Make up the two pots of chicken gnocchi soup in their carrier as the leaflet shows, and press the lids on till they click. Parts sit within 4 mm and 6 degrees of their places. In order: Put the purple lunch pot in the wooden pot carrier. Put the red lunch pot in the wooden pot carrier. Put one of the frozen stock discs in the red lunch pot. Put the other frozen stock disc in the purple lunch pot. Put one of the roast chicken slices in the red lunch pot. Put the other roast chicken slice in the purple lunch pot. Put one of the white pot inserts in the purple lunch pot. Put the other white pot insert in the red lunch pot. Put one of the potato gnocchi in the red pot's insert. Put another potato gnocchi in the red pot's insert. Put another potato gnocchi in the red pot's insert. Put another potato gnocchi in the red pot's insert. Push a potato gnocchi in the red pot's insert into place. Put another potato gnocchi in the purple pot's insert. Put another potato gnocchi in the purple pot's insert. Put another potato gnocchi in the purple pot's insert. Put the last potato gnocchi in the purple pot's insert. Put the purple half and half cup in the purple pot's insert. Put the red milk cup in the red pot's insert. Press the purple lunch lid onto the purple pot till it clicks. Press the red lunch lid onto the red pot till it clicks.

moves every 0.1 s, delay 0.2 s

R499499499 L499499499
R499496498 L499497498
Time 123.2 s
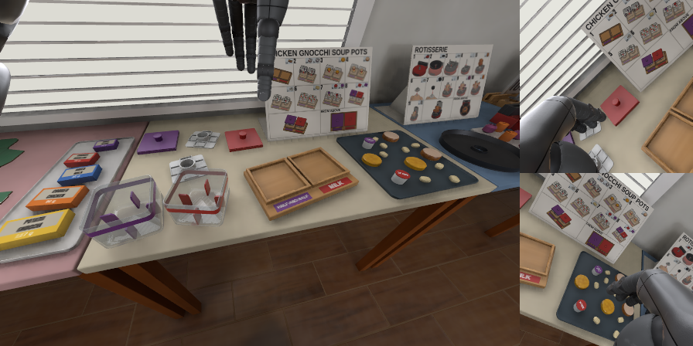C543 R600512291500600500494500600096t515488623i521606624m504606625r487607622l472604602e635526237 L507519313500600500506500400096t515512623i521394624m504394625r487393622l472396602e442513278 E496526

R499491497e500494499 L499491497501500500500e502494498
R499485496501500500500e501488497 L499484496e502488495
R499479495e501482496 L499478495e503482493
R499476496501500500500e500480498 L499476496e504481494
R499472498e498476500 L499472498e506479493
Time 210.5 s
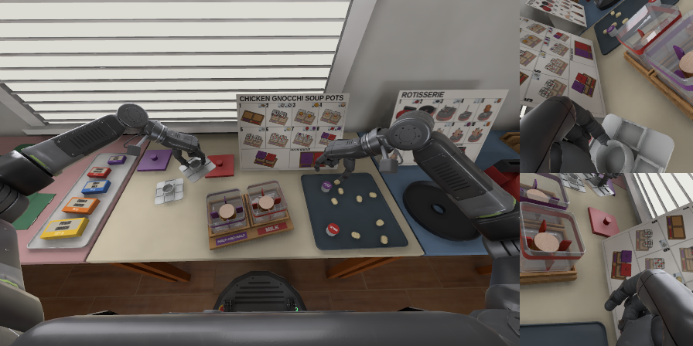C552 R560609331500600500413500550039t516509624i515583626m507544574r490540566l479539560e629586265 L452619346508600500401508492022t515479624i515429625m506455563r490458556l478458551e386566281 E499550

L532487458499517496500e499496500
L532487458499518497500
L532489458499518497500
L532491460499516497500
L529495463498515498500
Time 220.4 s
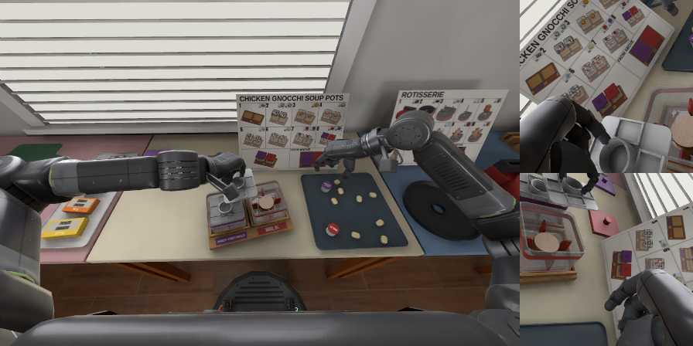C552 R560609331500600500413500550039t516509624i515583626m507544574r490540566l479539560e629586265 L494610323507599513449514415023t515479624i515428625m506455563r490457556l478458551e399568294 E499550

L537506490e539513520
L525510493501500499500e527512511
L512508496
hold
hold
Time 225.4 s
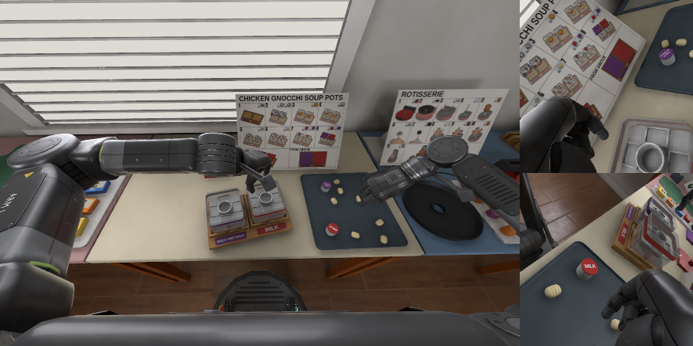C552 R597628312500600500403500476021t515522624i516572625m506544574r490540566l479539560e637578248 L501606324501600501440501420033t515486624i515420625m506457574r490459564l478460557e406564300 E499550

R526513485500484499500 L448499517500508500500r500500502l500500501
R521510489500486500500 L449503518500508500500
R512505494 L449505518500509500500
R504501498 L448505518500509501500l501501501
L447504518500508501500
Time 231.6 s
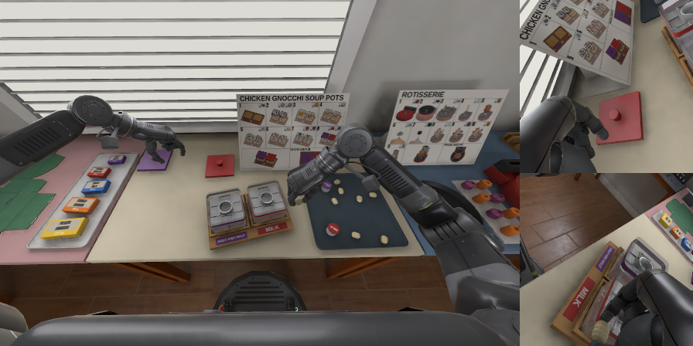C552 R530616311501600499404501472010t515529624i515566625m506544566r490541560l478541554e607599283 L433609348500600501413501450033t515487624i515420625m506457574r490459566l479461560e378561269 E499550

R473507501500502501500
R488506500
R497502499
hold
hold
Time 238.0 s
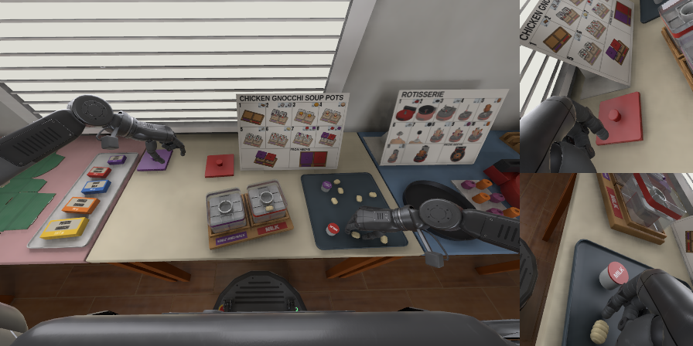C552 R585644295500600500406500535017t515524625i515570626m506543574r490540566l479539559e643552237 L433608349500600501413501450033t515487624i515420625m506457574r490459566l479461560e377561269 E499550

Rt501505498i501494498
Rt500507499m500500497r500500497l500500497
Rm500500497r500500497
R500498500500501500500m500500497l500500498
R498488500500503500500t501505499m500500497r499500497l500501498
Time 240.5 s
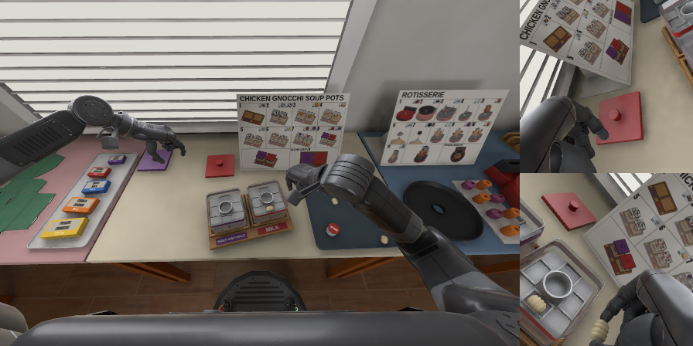C552 R528615319500600500463500593010t515529624i516566625m507544567r490541560l478540554e596612278 L433609348500600501413501450033t515487624i515420625m506457574r490459566l479461560e378561269 E499550

hold
R500500499
hold
hold
R501513500500501500500
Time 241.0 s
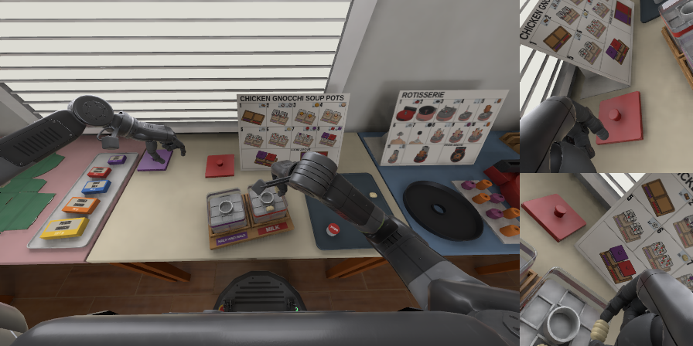C552 R521617322500600500473500596010t515529624i516566625m507544567r490541560l478540554e590613281 L433609348500600501413501450033t515487624i515420625m506457574r490459566l479461560e378561269 E499550

R502525500500502499500
R503527499
R502520499500501500500
R501511499
hold
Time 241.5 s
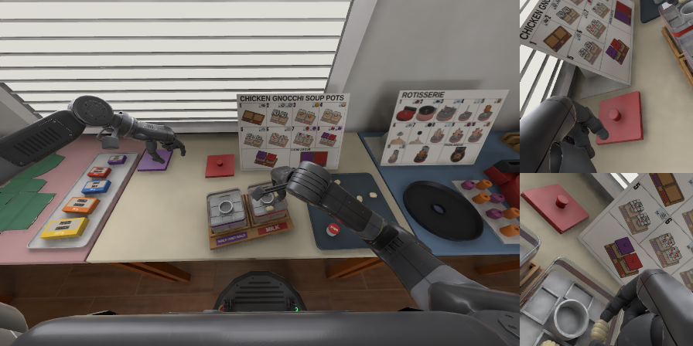C552 R521626322501600500475500597010t515529624i516566625m507544567r490541560l478540554e593616275 L433609348501600501414501450033t515487624i515420625m506457574r490459566l479461560e378561269 E499550

hold
Rt500504499i500496500r500501499l500500499
Rt500501500i500499500r500500499l500500499 L501499500
Rt500499500i500501500r500499500l500500501
R501501500499501500500t500499500i500502500r500500501l500500501
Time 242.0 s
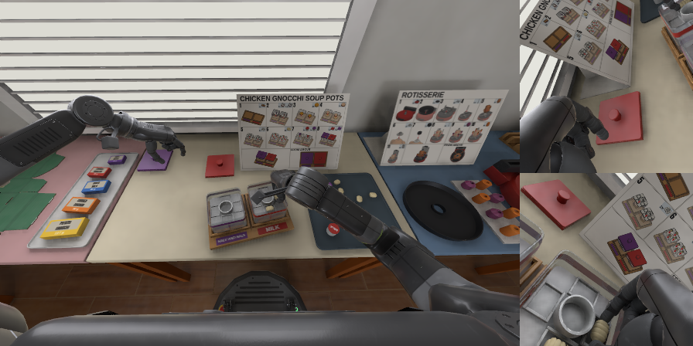C552 R521627322500600500476500597011t515528624i515565625m507544566r490541559l478540554e593617275 L433609349501600501414501450033t515487624i515420625m506457574r490459566l479461560e378561269 E499550

Rt500498500i500503500
R501498500t500498500i500504500
R501487500500499500500t500498500
R502472500t500497500i500503501m500500501
R506459500500503500500m500500504r500500502l501499502
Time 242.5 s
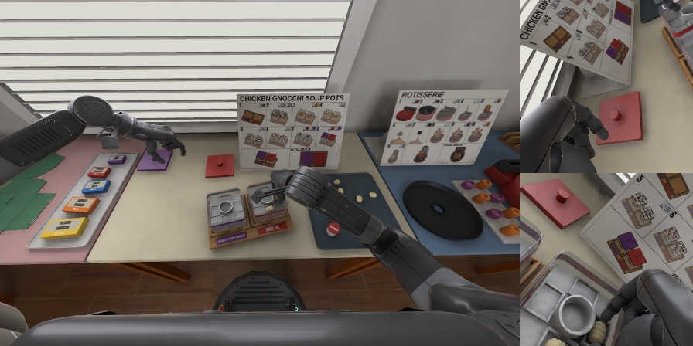C552 R521626322500600500476500597016t515525624i515569625m507544566r490541560l478540555e592616276 L433609349501600501413501450033t515487624i515420625m506457574r490459566l479461560e378561269 E499550

R513455500500506500500m500500506r500500503l501499503e496478528
R528463502500508500500l501499503e521469522
R544479504500510500500r500500502l501499502e547463508
R552496504500510500500m500500502r500500502l500500502e560464490
R553509503499510500500r500500502e559471475
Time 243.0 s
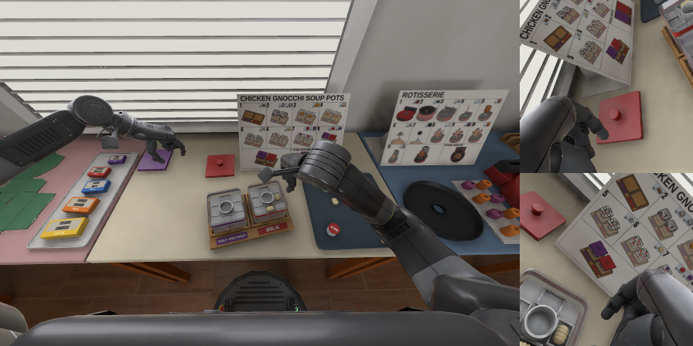C552 R532608323500600500487500599019t515523624i515570626m507543572r490541563l479539558e599604285 L433609349501600501414501450033t515487624i515420625m506457574r490459566l479461560e378561269 E499550

R552516503499509500500e550481464
R551519504500509500500r500499501e542488458
R550520504500509500500r500499501e537488457
R550520504500510500500e532486459
R551521504500510500500e528486459
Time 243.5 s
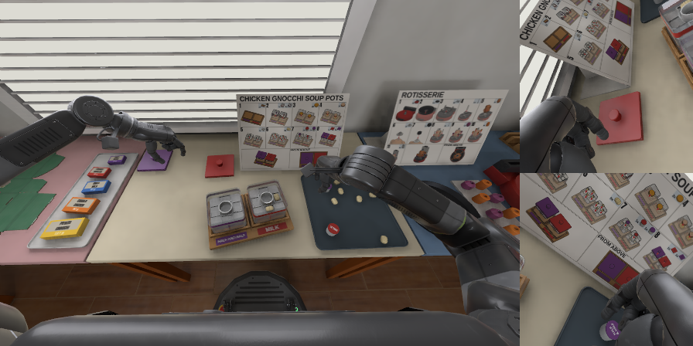C552 R558616326500600499503501600019t515523624i515570626m507543574r490540566l478539559e624594267 L433609349501600501413501450033t515487624i515420625m506457574r490459566l479461560e378561269 E499550

R551520504501510500500
R551520504501510499500
R550519504500509499500
R548519503500509500500
R544517503500509500500
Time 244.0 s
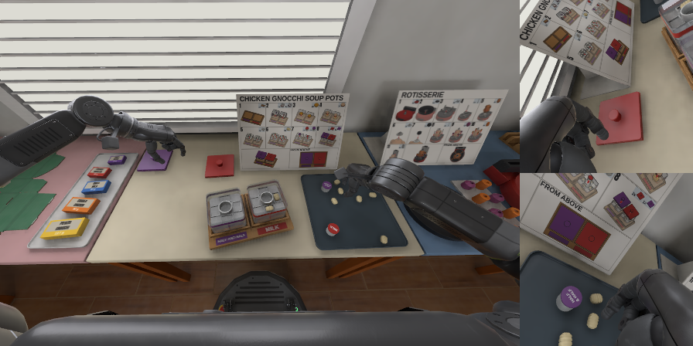C552 R584627328500600499521500598019t515523624i515570626m507543574r490540566l478539559e636584249 L433609349501600501413501450033t515487624i515420625m506457574r490459566l479461560e377561269 E499550

R536514503500507500500
R527510503501505500500
R515506501
hold
hold
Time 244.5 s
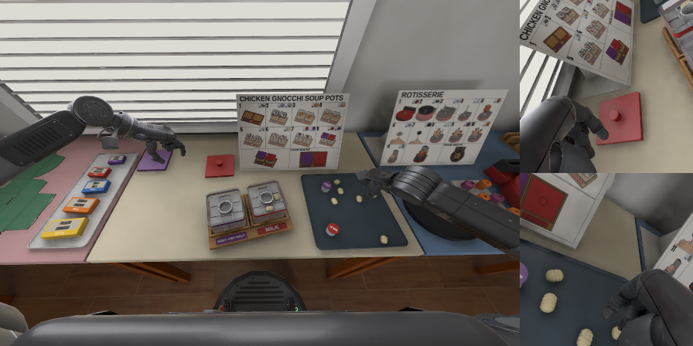C552 R600634329500600500531500595019t515523624i515570626m507543574r490540566l478539559e640576242 L433609349500600501413501450033t515487624i515420625m506457574r490459566l479461560e377561269 E499550

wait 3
R499499500
hold
R499500500
hold
hold
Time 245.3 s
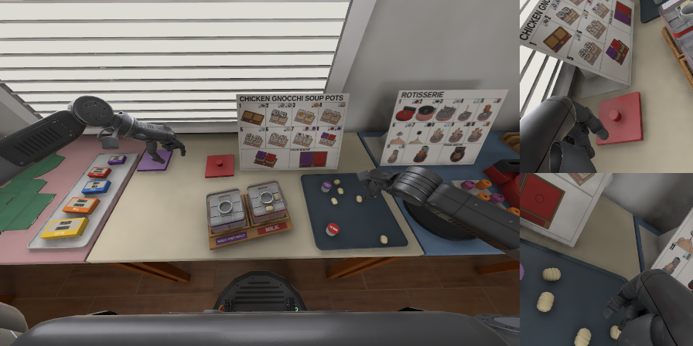C552 R600634329500600500531500595019t515523624i515570626m507543574r490540566l478539559e640576242 L433609349500600501413501450033t515487624i515420625m506457574r490459566l479461560e377561269 E499550

hold
R500511499t500498500i499502500
R500523499
R500527499499500500500i500502500
R500521500
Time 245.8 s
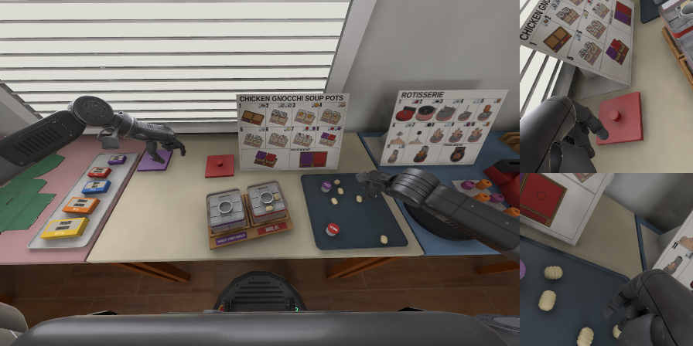C552 R600639329500600500531500595020t515522624i515572626m507543574r490540566l478539559e639579242 L433609349500600501413501450033t515487624i515420625m506457574r490459566l479461560e377561269 E499550

R501511500
R500503499
hold
hold
hold
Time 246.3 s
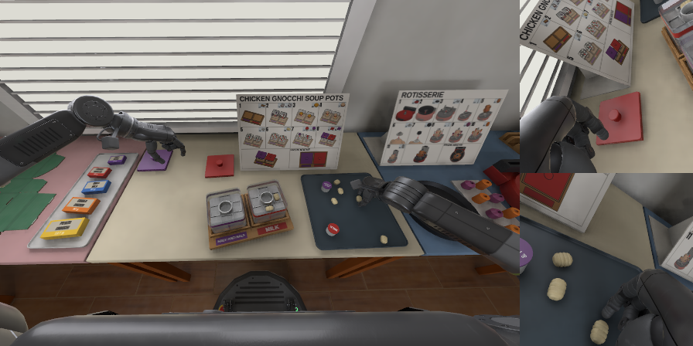C552 R600645329500600499531500595022t515521624i515573626m507543574r490540566l478539559e638582242 L433609349500600501413501450033t515487624i515420625m506457574r490459566l479461560e377561269 E499550

Rt500506500i499493500
Rt500512500i500488500
Rt500504499i500495499
Rt501507499i501493498m500500497r500500497l501500498
Rt501506498i501494498
Rt501508499i501494499m500500497r500500497l501500497
Rm500500497r500500497
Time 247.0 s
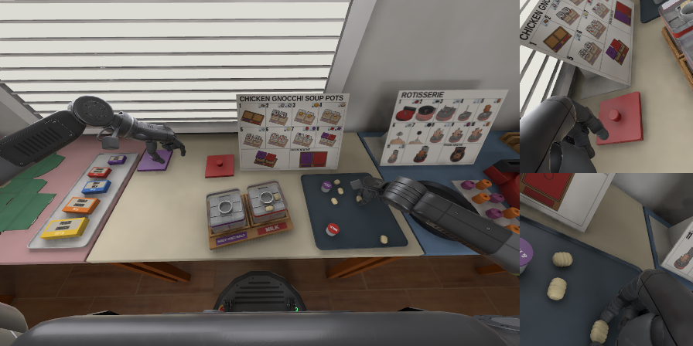C552 R600645329500600499531501595011t515528624i515565625m507543572r490540565l479539558e638582242 L433609349500600501413501450033t515487624i515420625m506457574r490459566l479461560e377561269 E499550

R500498500m500500497r500500497l500500498
R499489500500499500500i500494499m500500497l500500498
R496477500500497500500t500506499m500500497r500501498l500501498
R485468498500495500500
R473466497500494500500
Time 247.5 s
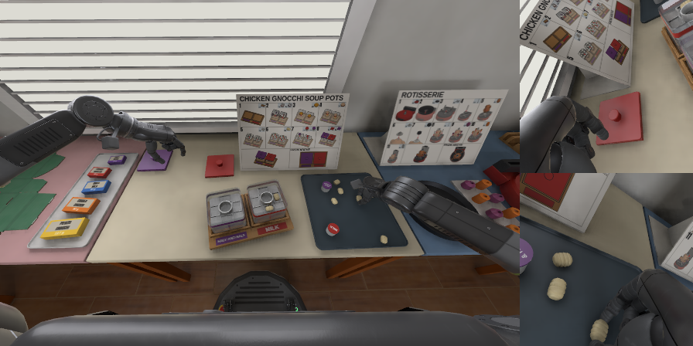C552 R600642329500600499530501595010t515529624i515566626m507544568r490540561l479539555e639579242 L433609349500600501413501450033t515487624i515420625m506457574r490459566l479461560e377561269 E499550

R462470495500493500500
R454476495500492500500
R449483494500492500500e484527525
R448486494500492500500i501493498r500501499e480528529
R447489494500492500500
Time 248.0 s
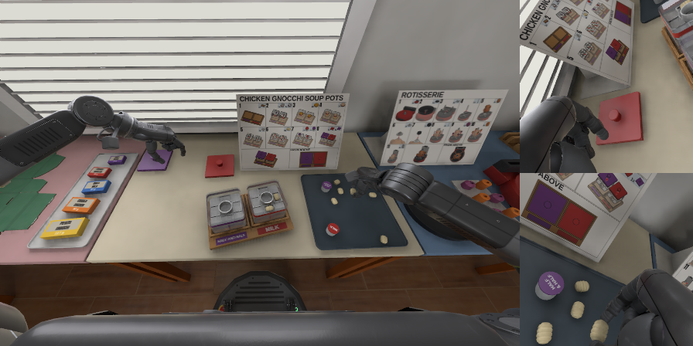C552 R583627327500600500519500598010t515529625i515566626m507544566r490541560l479540554e635586250 L433609349500600501413501450033t515487624i515420625m506457574r490459566l479461560e377561269 E499550

R447489494500492500500
R446490493499492500500
R447489493499492501500
R446489493500491501500
R448490494500492500500
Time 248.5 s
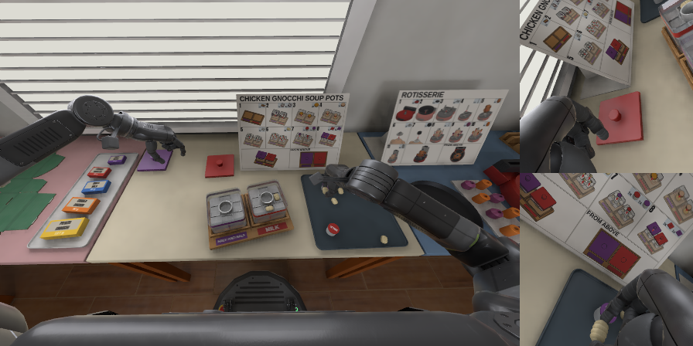C552 R555622324501600499505501600010t515529625i515565625m507544566r490541559l479540554e619600268 L433609349500600501413501450033t515487624i515420625m506457574r490459566l479461560e378561269 E499550

R448490493500492500500
R448490493500492500500e456506533
R448490493500492500500
R448491493500492501500
R451493493500492501500
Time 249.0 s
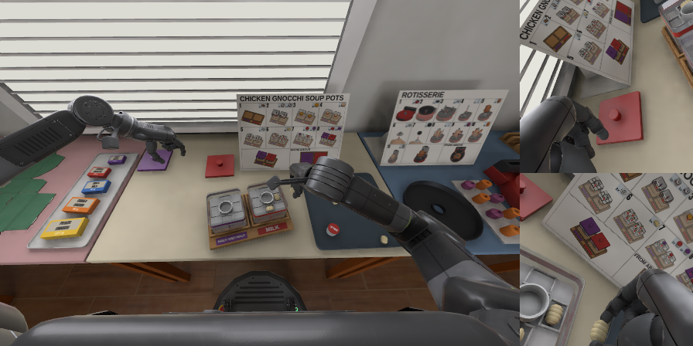C552 R528617321501600500490501599010t515529625i515565625m507544566r490541559l479540554e596606285 L433609349500600501413501450033t515487624i515420625m506457574r490459566l479461560e378561269 E499550

R454496494500493501500
R465502495500494500500
R477507496500496500500
R489506497
R497503499500499501500
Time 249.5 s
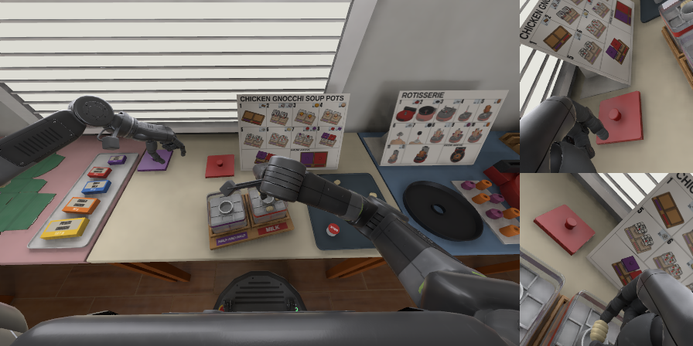C552 R505616318501600499478501597010t515529625i515565625m507544566r490541559l479540554e579607292 L433609349501600501414501450033t515487624i515420625m506457574r490459566l479461560e378561269 E499550

hold
R502499499
hold
R501506499
R502518499501500500500
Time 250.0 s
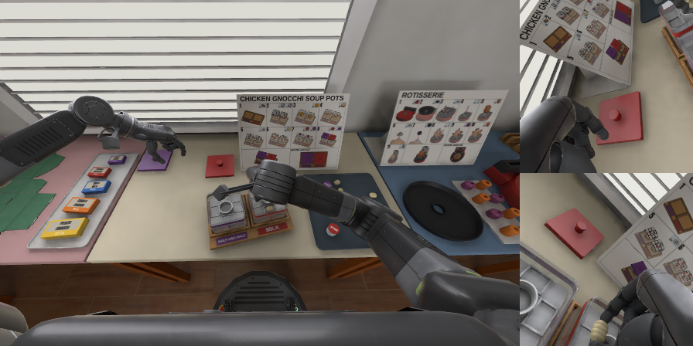C552 R503617318500600499476501597010t515529625i515565625m507544566r490541559l479540554e578608292 L433609349501600501413501450033t515487624i515420625m506457574r490459566l479461560e378561269 E499550

R503525498501501500500e510507491
R503522498
R501514499
R501506499
R501501499
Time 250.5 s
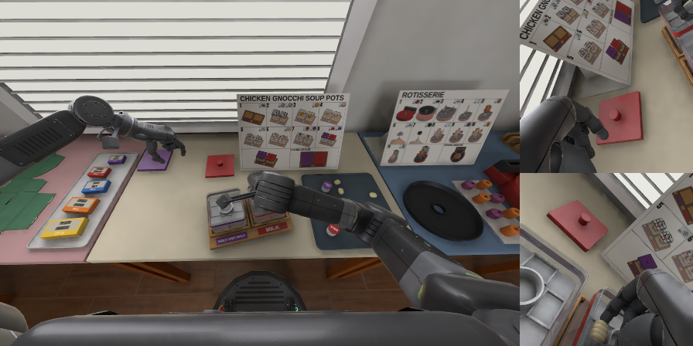C552 R504626318500600500477500597010t515529625i515565625m507544566r490541559l479540554e582610288 L433609349501600501413501450033t515487624i515420625m506457574r490459566l479461560e378561269 E499550

hold
hold
Rt501507498i501495499
hold
R502500499
hold
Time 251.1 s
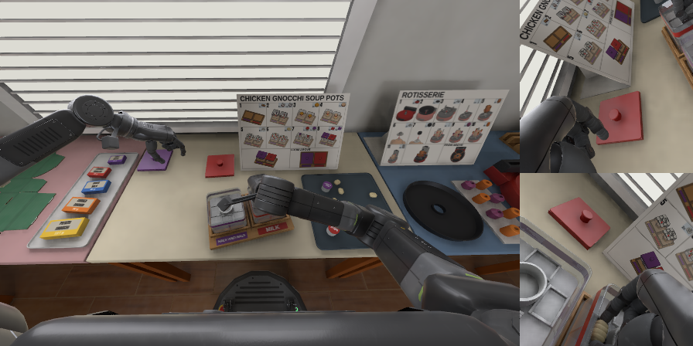C552 R504627318500600500477500597010t515529624i515565625m507544566r490541559l479540554e582611287 L433609349501600501414501450033t515487624i515420625m506457574r490459566l479461560e378561269 E499550

hold
R502500500
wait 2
Rt500503499i500497499
Rt500499500i500499500
Ri500501500
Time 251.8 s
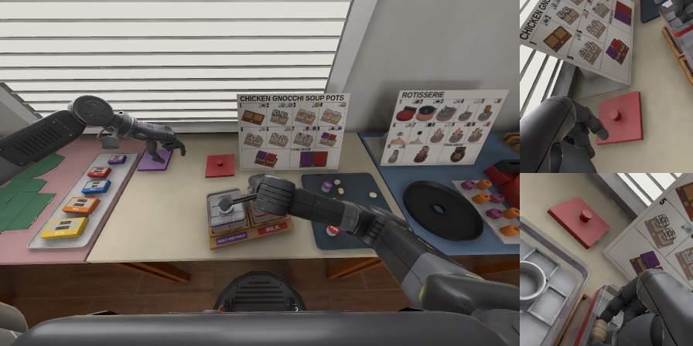C552 R504627318500600500477500597010t515529624i515566625m507544566r490541559l479540554e583611287 L433609349501600501413501450033t515487624i515420625m506457574r490459566l479461560e378561269 E499550

Rt500499500i500502500
Rt500499500i500503500
R501497499t500498500i500504500
R501485499t500496500i500506500
R501469500501499500500i500504500m500500502r500500501l500500501
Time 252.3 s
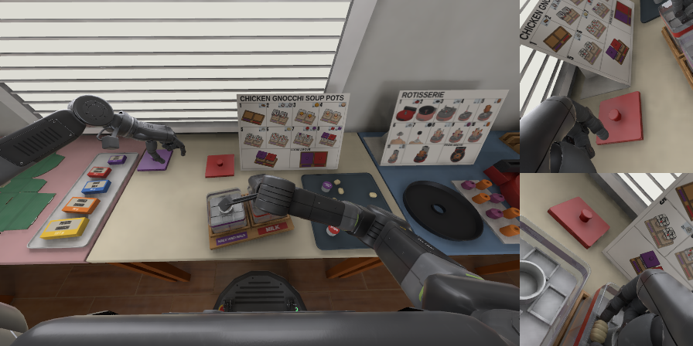C552 R504627318500600500477500597014t515526624i515568625m507544566r490541559l479540554e582611287 L433609349501600501413501450033t515487624i515420625m506457574r490459566l479461560e378561269 E499550

R507456500501493500500i500501500m500500505r500500503l500499502
R516452501500487500500m500500506r500500504l500499504e515471520
R533462504500484500500m500500505l500499504e542466511
R548478506500483500500m499500503e560474492
R556495507499483500500r499500502e568485471
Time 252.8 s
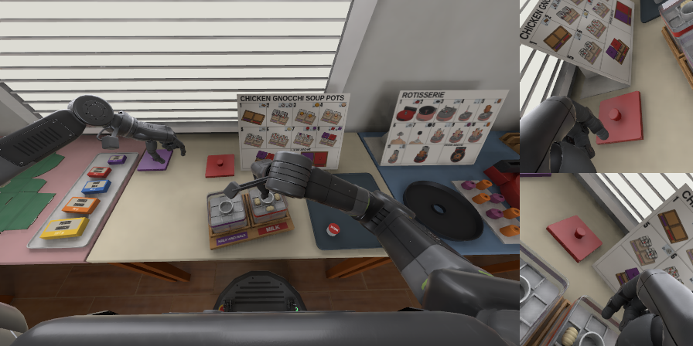C552 R511608319500600501463499593019t515523624i515571625m507543572r490541563l478539558e589600294 L433609349501600501414501450033t515487624i515420625m506457574r490459566l479461560e378561269 E499550

R558506506499483500500m500500501l501500501e566490457
R557512507500483500500m500500501e560492450
R555515507500484500500r500499501
R555516507500484500500
R556516508500483500500r500499501
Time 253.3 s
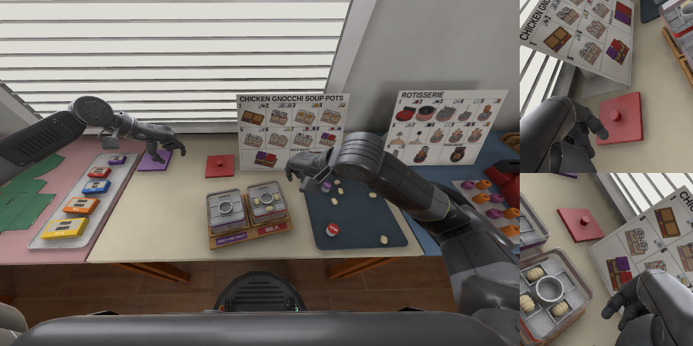C552 R539611322500600500437500577019t515523624i516571625m506543574r490541565l479539559e620594274 L433609349500600501413501450033t515487624i515420625m506457574r490459566l479461560e377561269 E499550

R557516508500483500500
R556516507500483500500r500500501
R556516507500483500500
R556516508500483500500
R555516508500483500500
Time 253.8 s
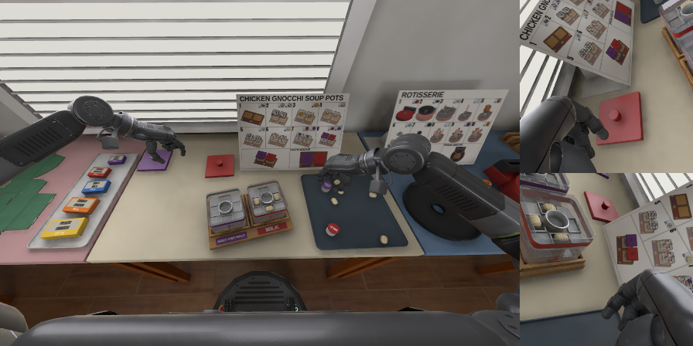C552 R568620326500600500417500555019t515523624i516571625m506543574r490540566l479539559e636581254 L433609349501600501413501450033t515487624i515420625m506457574r490459566l479461560e377561269 E499550

R556516507500482500500
R556516507500482500500
R554516507500483500500
R552515507501483499500
R549514506501484499500
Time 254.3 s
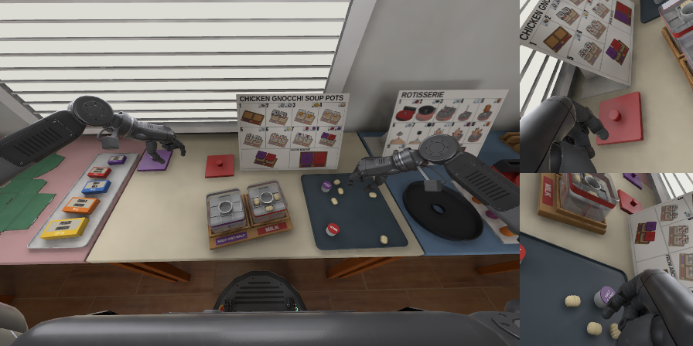C552 R596628330499600500404499528019t515523624i516571625m506543574r490540566l479539559e637580252 L433609349500600501413501450033t515487624i515420625m506457574r490459566l479461560e377561269 E499550

R540512505500487499500
R529509504499490499500
R516504502
hold
R500499499
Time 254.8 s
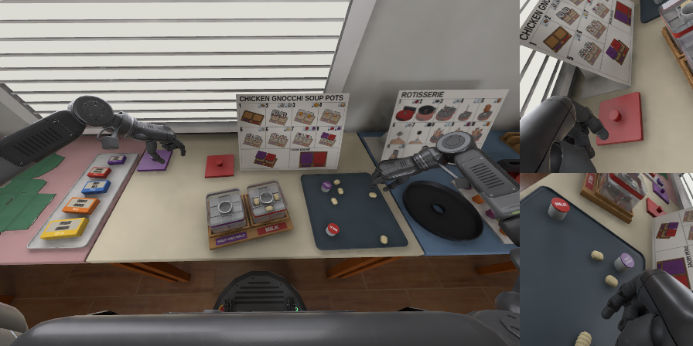C552 R615634333499600500400499508019t515523624i516571625m506543574r490540566l479539559e633583259 L433609349500600501413501450033t515487624i515420625m506457574r490459566l479461560e377561269 E499550

hold
R500499500
hold
hold
hold
R499499499
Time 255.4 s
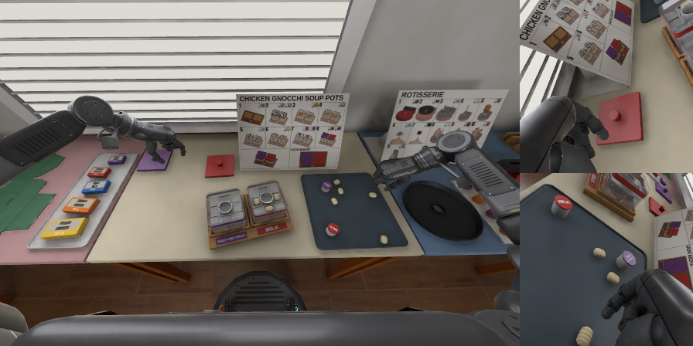C552 R615634333500600500400500508019t515523624i516571625m506543574r490540566l479539559e633583259 L433609349500600501413501450033t515487624i515420625m506457574r490459566l479461560e377561269 E499550

R498498499
hold
hold
hold
R498513500
R496526501501501500500
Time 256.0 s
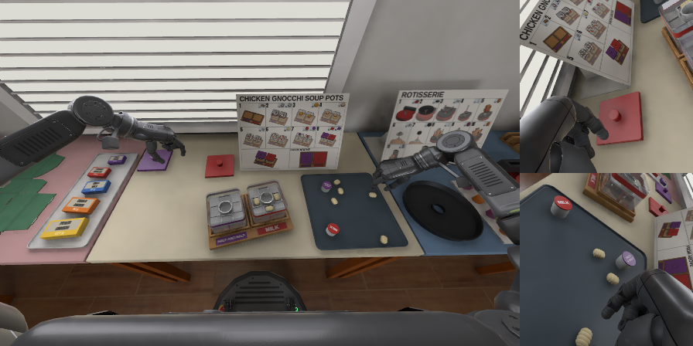C552 R615634333500600500400500508019t515523624i516571625m506543574r490540566l479539559e633583259 L433609349500600501413501450033t515487624i515420625m506457574r490459566l479461560e377561269 E499550

R496528501
R499520500500501500500
R500511499
hold
hold
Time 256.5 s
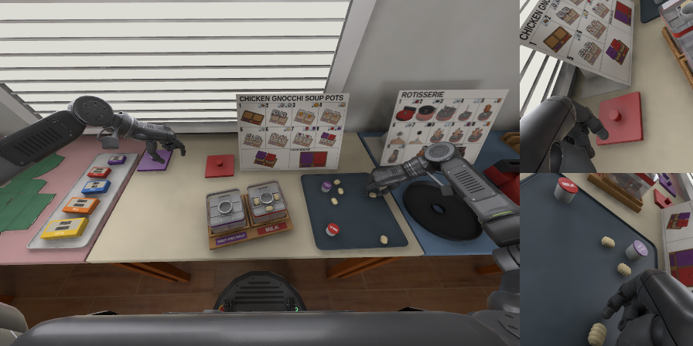C552 R614645333500600500400500509019t515523624i516571625m506543574r490540566l479539559e631587260 L433609349500600501413501450033t515487624i515420625m506457574r490459566l479461560e377561269 E499550

Rt500503500i499498500
Rt500508500i499492500
Rt500503500i500496500
Rt501507499i501494499m500500499r500500498l500500499
Rt501507498i501494498m500500497r500500497l500500497
hold
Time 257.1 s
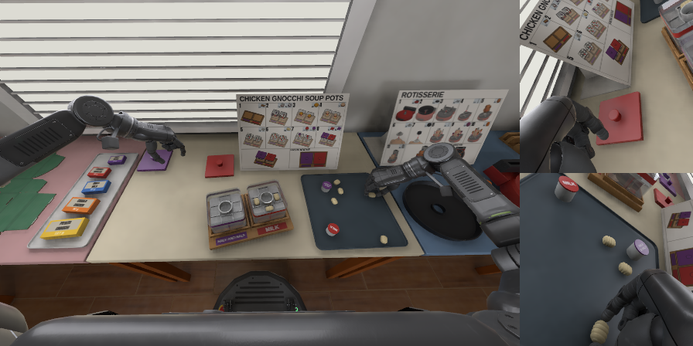C552 R614645334500600500400500509013t515527625i515567625m506543574r490540566l479539559e631587260 L433609349500600501413501450033t515487624i515420625m506457574r490459566l479461560e377561269 E499550

R499500499500501500500i500495499m500500497r500500497
R499498499t500505499m500500497r500500497l501501498
R498488499500499500500m500500497l501501498
R495476499500497500500m500500497r500501498l500501498
R483466499501496500500
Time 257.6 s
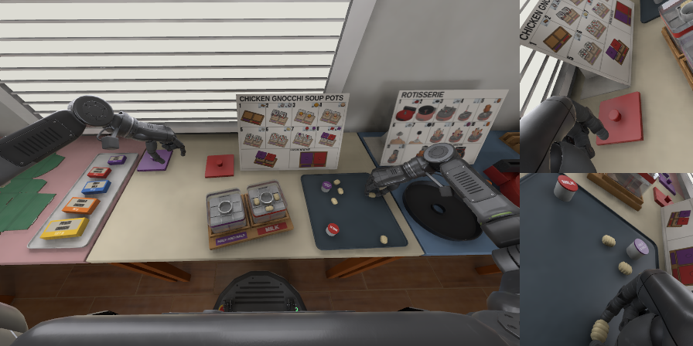C552 R614644333500600500401500510011t515529624i515566625m506543569r490540561l479540556e631587259 L433609349500600501413501450033t515487624i515420625m506457574r490459566l479461560e377561269 E499550

R469464498500496500500
R457469497500495500500e501495503
R449476497500495500500e498498506
R445484496500495500500m500501499r500501499l500500499
R444487497500495501500
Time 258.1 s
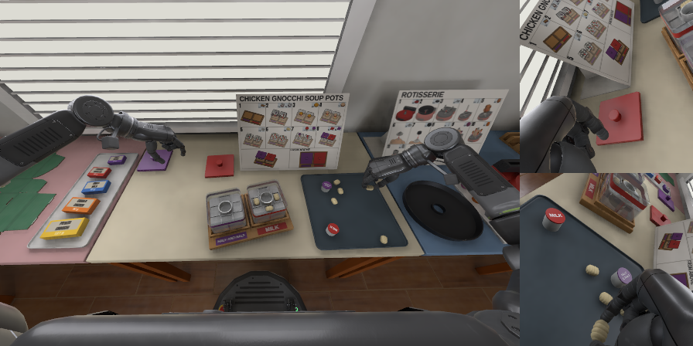C552 R600629333500600501400500502010t515529624i515566625m506543567r490541560l478540554e632584261 L433609349500600501413501450033t515487624i515420625m506457574r490459566l479461560e377561269 E499550

R443489496500495501500
R444489496500495500500
R444489496500495500500
R443489496500494501500
R444489496500495501500
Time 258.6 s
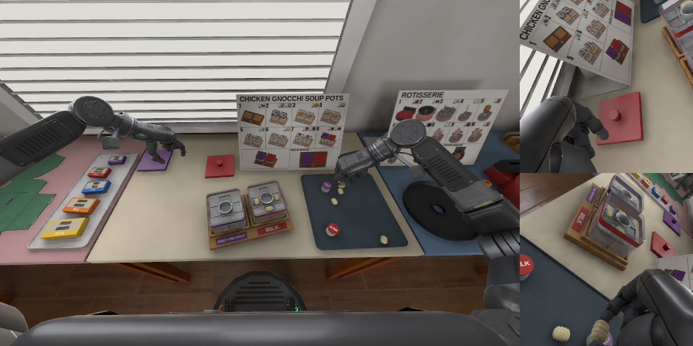C552 R571623331501600500400501493011t515529624i515566625m506544566r490542559l478540553e625589270 L433609349500600501413501450033t515487624i515420625m506457574r490459566l479461560e377561269 E499550

R444490496500495500500
R444489497500495500500
R444489496500495501500
R444490496500495501500
R445491496500495500500e465501528
